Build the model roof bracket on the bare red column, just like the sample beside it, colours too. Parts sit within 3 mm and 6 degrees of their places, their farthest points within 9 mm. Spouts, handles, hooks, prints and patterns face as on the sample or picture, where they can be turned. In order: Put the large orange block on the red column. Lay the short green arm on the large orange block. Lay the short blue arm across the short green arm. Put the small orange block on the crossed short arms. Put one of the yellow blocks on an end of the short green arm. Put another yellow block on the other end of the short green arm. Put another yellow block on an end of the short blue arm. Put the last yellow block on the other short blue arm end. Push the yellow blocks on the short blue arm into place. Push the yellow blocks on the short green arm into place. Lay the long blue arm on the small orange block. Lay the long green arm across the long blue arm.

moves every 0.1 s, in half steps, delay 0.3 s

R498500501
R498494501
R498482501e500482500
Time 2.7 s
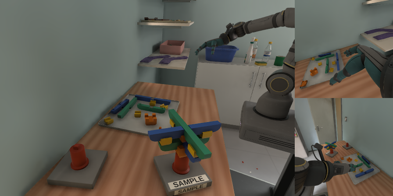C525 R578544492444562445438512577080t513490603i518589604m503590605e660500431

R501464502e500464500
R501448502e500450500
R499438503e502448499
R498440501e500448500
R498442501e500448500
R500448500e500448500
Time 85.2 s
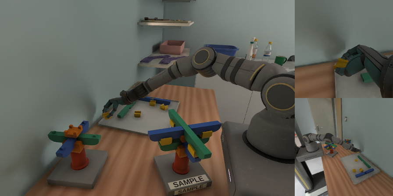C525 R450606432446573458438500579028t513518604i517559605m503559605e553532404

R462422392499536498500e477444462
R460424392500536500500
R460424392500536500500
R459426391502538499500
R459428391502538499500
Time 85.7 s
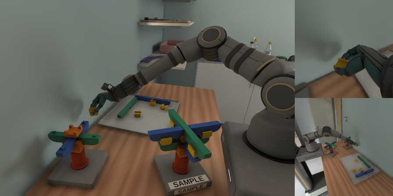C525 R441588409438574474462501592028t513518604i517559605m503559605e551518398

R458436387500540500500
R458446383500540500500e432512416
R456468379500542500500e424538404
R458490383499540498500
R468516409499532498500t500518496
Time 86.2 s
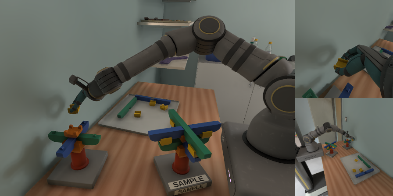C525 R432574385433574493490501600028t513518604i517559605m503559605e539514382

R480530441500522500500
R491526473
R497514490
hold
hold
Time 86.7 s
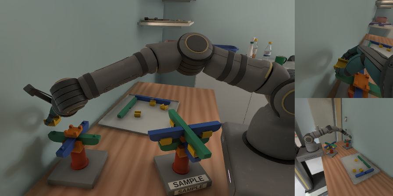C525 R425576367433574508512501599028t512517604i517558605m503559605e527525364

hold
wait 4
R500498504
hold
hold
hold
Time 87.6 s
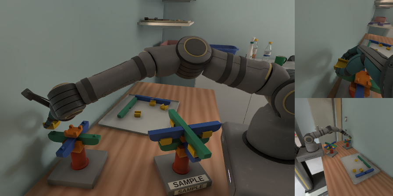C525 R425576367433574508512501599028t512517604i517558605m503559605e527525364

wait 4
R502512499502502499500
R501522497504504498500t502518496
R501528497
R500524500504502498500
hold
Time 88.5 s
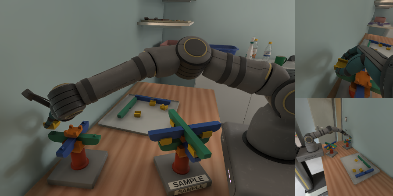C525 R425578367434574509513500599028t512517604i517558605m503559605e526526363

R501506502
hold
R501500502
hold
hold
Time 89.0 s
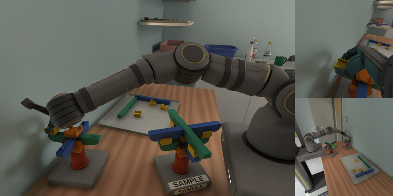C525 R425581367434575511514498599028t513517604i517558605m503559605e525528362

hold
Rt501509498i500494498m500497499
Rt499500500i500499500m500499500
Rt500499500i500501500m500501500
Rt500499500i500502500m500502500
R501498502499500498500t500499500i500502500m500503500
Rt500498500i500503500m500503500
Rt500492500i500508500m500508500
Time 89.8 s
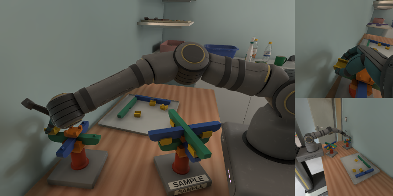C525 R425581367434575511514498599032t513515605i517560605m503560605e525528362

R501494502t500494500i500508500
R502466504t500497500
R507440510
R528436535500498500500
R553458563
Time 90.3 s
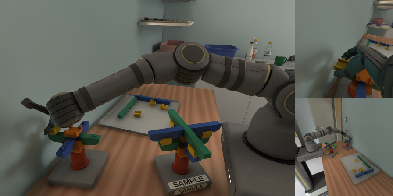C525 R425580367435575511514498599046t513509605i517568605m503568605e526528362

R573488589
R582512598499498498500e563444587
R582528598497496499500e564456580
R580536599e564466571
R579542597499496498500e562472558
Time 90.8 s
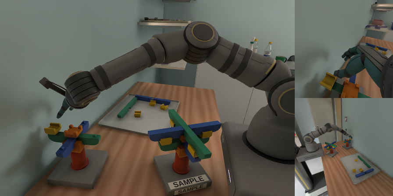C525 R436573380435575510513498599047t513510605i517569605m503569605e535514375

R579542597e561476552
R581542596499498498500e559480547
R581542596e560484544
R581544596500498500500
R578544595500496500500
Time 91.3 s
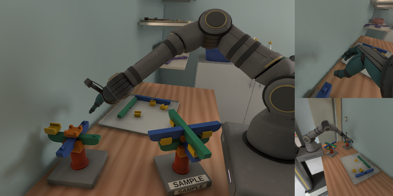C525 R454581401435575508510499599047t513510605i517569605m503569605e549508389

R578542595
R578542595499496498500e556504537
R578542595e557510539
R579544597497498499500
R579542597498498501500
